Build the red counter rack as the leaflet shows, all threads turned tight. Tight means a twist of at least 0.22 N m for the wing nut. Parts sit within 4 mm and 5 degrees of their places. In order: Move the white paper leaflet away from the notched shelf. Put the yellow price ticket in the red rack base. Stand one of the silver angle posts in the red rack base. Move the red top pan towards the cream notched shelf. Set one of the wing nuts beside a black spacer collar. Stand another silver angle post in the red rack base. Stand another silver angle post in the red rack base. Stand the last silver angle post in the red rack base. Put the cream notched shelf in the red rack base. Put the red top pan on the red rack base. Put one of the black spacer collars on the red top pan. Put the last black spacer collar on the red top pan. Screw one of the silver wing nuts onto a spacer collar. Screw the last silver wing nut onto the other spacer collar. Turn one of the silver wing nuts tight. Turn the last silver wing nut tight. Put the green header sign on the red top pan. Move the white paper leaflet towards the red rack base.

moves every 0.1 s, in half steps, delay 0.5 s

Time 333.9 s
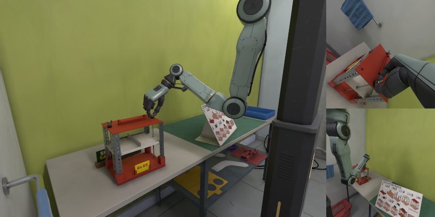C514 R483563471479595521418495443003t519540648i521573650m508553588r486548578e584549444

R501500506477560504500t503506499i501494499m500500496r500501497
R503500507478562505500t504507498i501493498m500500496r500501497
R505500506479562507500t504508498r500501497
R506502504480562509500t504509498i500493498m500501497r500501497
R508502503481562511500i500493498r500501497
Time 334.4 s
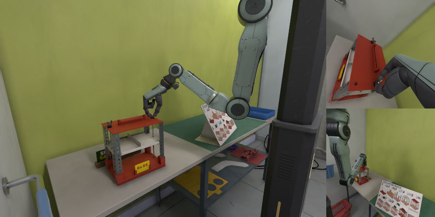C514 R483563471495599511400495500004t518540648i521573650m508553584r486548575e586549442

R508502503482562513500t505510498i500492498m500501498r500501498
R509502500484562514500t505509498r500502498
R509504500489562514500t506508498i500493498
R508504499490562513500t507507499i500494498
R507502497492558512500t508506499i500495498m500500501r500499501
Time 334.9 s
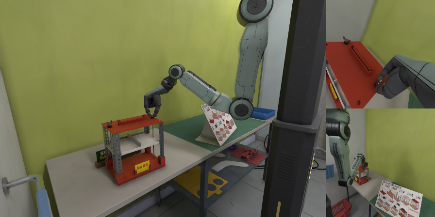C514 R483563471490599494417495556004t515539648i522572650m508553578r486550570e589549441

R504502498496538506500i499496499m500499502r500499502
Rt509505500m500499503r500499503
Rt510506500i500494499
hold
Rt511505500i500495499m500500501r500499501
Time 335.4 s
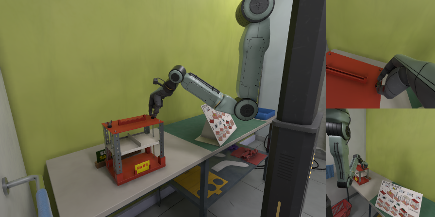C514 R484563471471595492462496592004t512540648i522572650m508554576r486552567e592550440

R503504501499498498500t510504500i499497499m500500501r500499501
R501504502501488497500t510498500i498503499m500499504r500499504
R501504502502478495500t509491501i498510500m500499506r500499507
R499502503503474492500t508488501i497513500r500498508
R498502501503474492500t509488501i498513500
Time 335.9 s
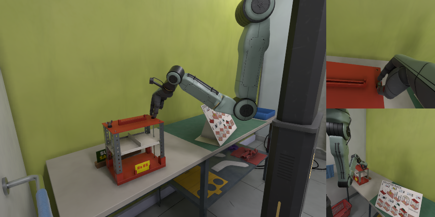C514 R484562471468594495477497597004t509539648i522572650m508553579r486551570e590549440

R496500500502472495500t507491501i499506500m500500503
R496498500502470495500r500500501
R498492501506470493500t499500500i500499500m500500503
R498478501506470493500m500501502
R497460499506470493500t498502500
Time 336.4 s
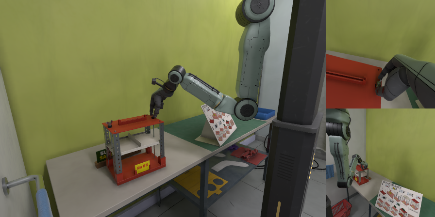C514 R485563471473596492463497593014t515533648i521581650m508552585r486549577e591550440

R489448496510464498500
R477444488518454505500t500501500
R469444481523446512500
R463452475524440515500
R459462472526438519500
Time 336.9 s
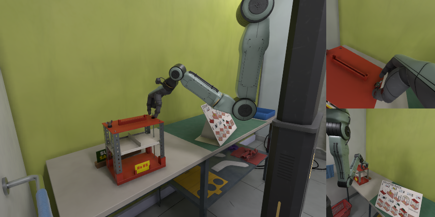C514 R484561471482598490438497579025t520525649i520586650m508552589r486548580e590549440

R455472472526440519500
R451478469528440518500
R450484466527438516500
R447488465525436513500
R444494464524436509500
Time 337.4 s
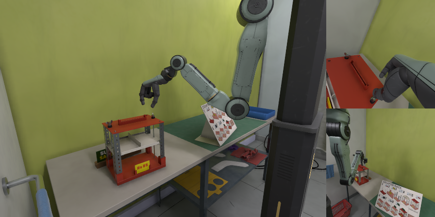C514 R477546468479598499411481541024t520526649i520586650m508553589r486548580e584549442

R442498464521436504500
R443504466518434496500
R444508468517434490500
R445510470515434485500
R451512474513438479500
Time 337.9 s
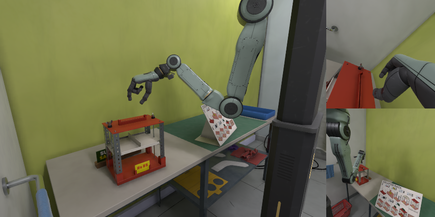C514 R463540459463592507409465478023t520527649i520586650m508553589r486548580e577548445

R461512476510444478500
R468512477509448476500
R474514481507454477500
R479516483507460477500
R485522487507464477500
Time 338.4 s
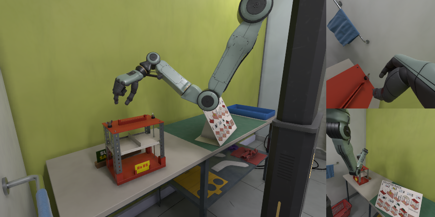C514 R448541450464593501440478423023t520527649i520586650m508553589r486548580e551540453

R492530488506466480500
R499538492505470482500
R502538495504484489500
R502530499
R503516501500500500500
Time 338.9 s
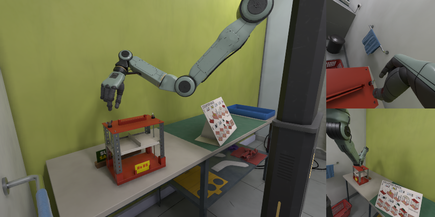C514 R440546444487599497480494402023t520527649i520586650m508553589r486548580e525522457

hold
hold
hold
R497508497
R496518495501500502500
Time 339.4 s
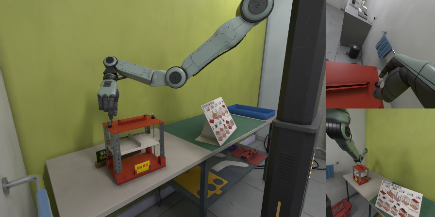C514 R439555442500600500501500400023t520527649i520586650m508553589r486548580e517514455

R496522495
R493524494
R476516491
R459508492
R457502512
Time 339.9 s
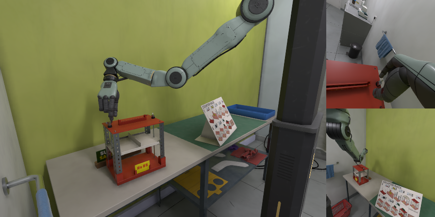C514 R439556442500600499501499400023t520527649i520586650m508553589r486548580e516514455

R468500536i499500500
R495498548
R521500547i500497500
R544502529i501495499
R555500501i501495499
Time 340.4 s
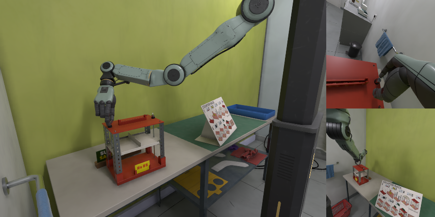C514 R434561440500600500501500400023t520527649i520586650m508553589r486548580e513509455

R545500473
R525502454i500498500
R496504451i500502501
R471504460i499504501
R455502483i499506501
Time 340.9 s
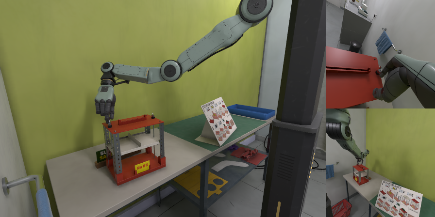C514 R434561449499600500501500400024t520527649i519587650m508553589r486548580e513508459

R450500511i498506501
R467498534i498504500
R493498549
R522500545
R544500531i500496499
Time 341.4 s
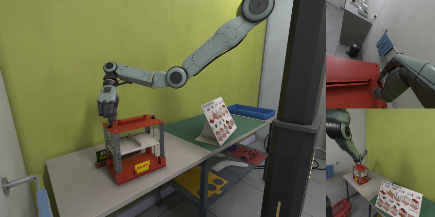C514 R437561440500600500501500400021t520527649i521581650m508553589r486548580e515513455

R550500499i500497500
R542500472
R519502454
R495504450
R472504462i500504500
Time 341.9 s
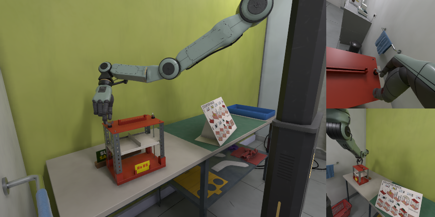C514 R432561448500600500501500400025t520527649i519588650m508553589r486548580e510505459

R455502483i499505501
R452500510i499505500
R465500535
R493500549
R521498547i500498500
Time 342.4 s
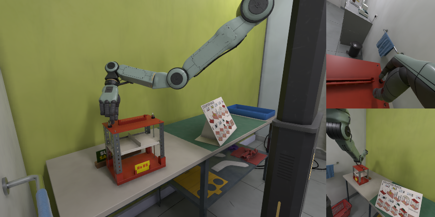C514 R439561442499600500501500400021t520527649i520582650m508553589r486548580e517515455

R542498525i500498500
R550500499i500498500
R541502473i500498500
R522504455
R496504451
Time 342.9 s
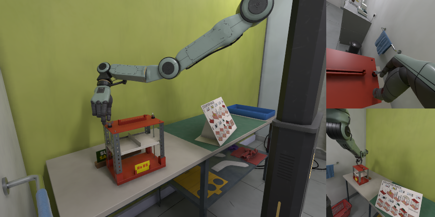C514 R430562446500600500501500400025t520527649i519588650m508553589r486548580e509503458

R470502458
R454500481i499504501
R451500509i499504501
R467500534i499503500
R492498550
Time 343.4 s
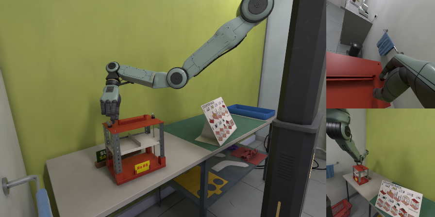C514 R440561445499600500501500400022t520527649i520583650m508553589r486548580e518515457

R520498546i500498499
R542498530
R548500500i500498500
R541502475
R522504455
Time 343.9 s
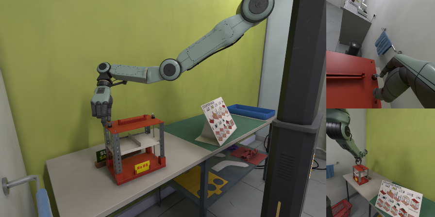C514 R430562443500600500502500400025t520527649i519589651m508553589r486548580e509504457

R497504449
R472502462
R459502481i500504501
R468500492i499504500
R486498498i499503500
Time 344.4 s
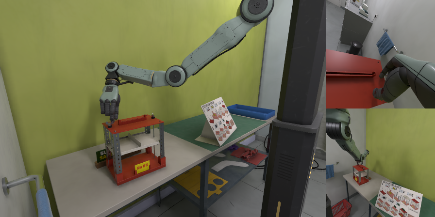C514 R439561448499600500501500400022t520527649i520584650m508553589r486548580e517514458

hold
hold
Ri500499500
Ri500498500
Rt500502500i500497500
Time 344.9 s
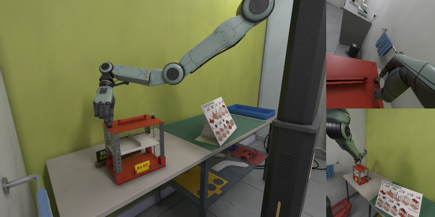C514 R434562440500600500502500400024t520527649i520587650m508553589r486548580e512509455

R504494500502500499500t500505500i500499500
R510486502t500505500
R512478501t500505500
R511476500498500501500t500504500
R508484499496500515500t499500500i500498500
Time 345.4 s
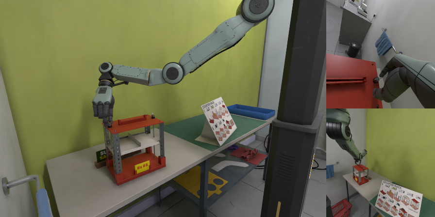C514 R434562440499600500501500400024t520527649i519588650m508553589r486548580e512509455

R508496499496500530500t500507498i501490498m500500499r500501499
R510502498495500537500t500501500i500497500m499500500r500501500
R507500497493500538500t500502500i500497500
R507502497495500537500i500498501m500500501
R505502496495498524500i501495500
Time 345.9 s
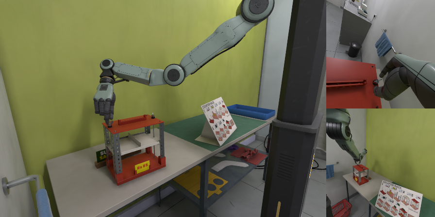C514 R435558440499600500501500400018t520533649i519587650m508553589r486548580e514511454

R500500491497494508500t500499500i500497500r500499500
R497502493500492500500t501512497i502488497m500500498r500500498
R498510495500492500500t500499500i500499500m499500500r500499500
R501520497t500502499i500497499
R502526499t499494501i499504501m500500501r500500501
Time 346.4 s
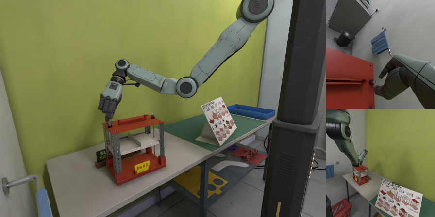C514 R436557439467594496502496400012t520536649i520582650m508552589r486549580e530527454

R500524500t500497501
R500518500
R500510500
hold
hold
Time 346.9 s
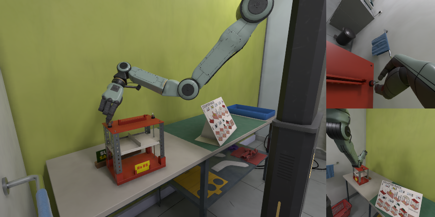C514 R436559437463593493507495400006t520539648i521575649m507552589r486548579e531528454

R502498499500512500500t500502500
R503498497500528500500t500505500i500497500
R502498495500544500500t500504500
R500498496499558498500i501496500
R500498496499562494500t500505498i500497499r500500499
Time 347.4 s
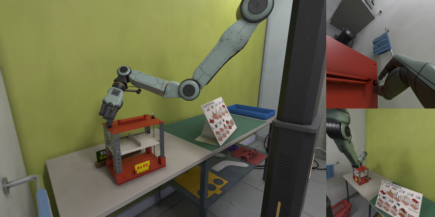C514 R436563437463593493507495400010t520536649i521576650m508553589r486548580e532528453

R498498496497562493500t501511497i501492497m500500496r500500497
R497498497494562492500t503515495i502489496r500500496
R497498497493564490500t503515496i502489497m500500496
R495498498491564489500t502516495i502488496m500500496r500500497
R496498500487562490500t502516495i502487496m500500496r500500497
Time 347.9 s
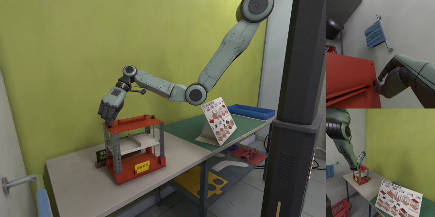C514 R436563437464593504476495403006t519538649i521574650m508553589r486548580e540534450

R497498499484562489500t502515495i501489496m500500496r500500497
R496498502483564490500t503514496i501490497m500500496r500501497
R496498502480564494500t504512496i501491497m500500496r500501497
R499498503478562495500t503511496i501492497r500501497
R500498504477562497500t503510497i501493498m500501497r500501497
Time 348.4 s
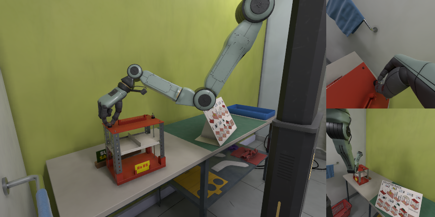C514 R436563437480597516425495435001t519541648i522570649m508553584r486549575e547538444

R500498504478562499500t503509498i501494498
R502498504477564504500t503510497i501492497m500501498r500501498
R503500503478564505500r500502499
R505500502479562507500t504512497i502491497
R504500500483562510500
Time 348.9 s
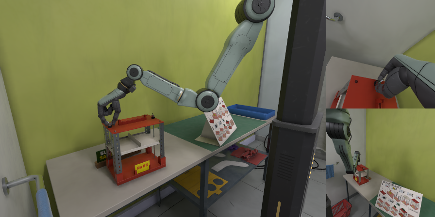C514 R436563437495600504401495490001t518542648i521571649m508553578r486550570e548539441

R504500500485562511500t504513497i502488497
R505500498487562510500i501489497
R504500498490564511500t504511497i501490497
R503502497493560510500t504508497i501492497
R503500497496536506500t503505498i500495498
